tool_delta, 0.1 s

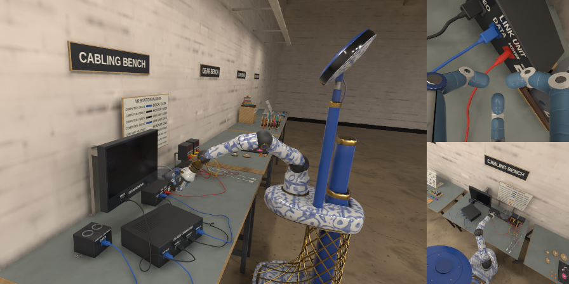R -175 623 1375, -59 80 13, -8 -22 97, 25, tips 0 -21 133, 17 10 133, -18 10 133. Base. Camera 702, 1 24 97, 100 -6 0

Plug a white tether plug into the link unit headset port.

R485514475510503485499t500501500i500500500m501500500 B500500500
